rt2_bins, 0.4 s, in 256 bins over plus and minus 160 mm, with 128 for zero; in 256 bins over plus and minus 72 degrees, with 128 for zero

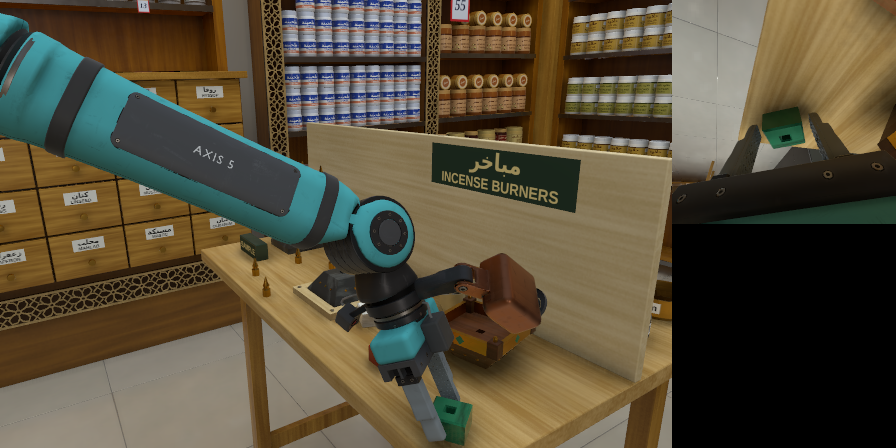R 545 -322 24, 13 -39 -91, 95 31 0, 62. Camera 110 -587 395, 68 68 -27, 70 -72 -3

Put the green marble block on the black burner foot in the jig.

0 128 128 131 128 128 128 178
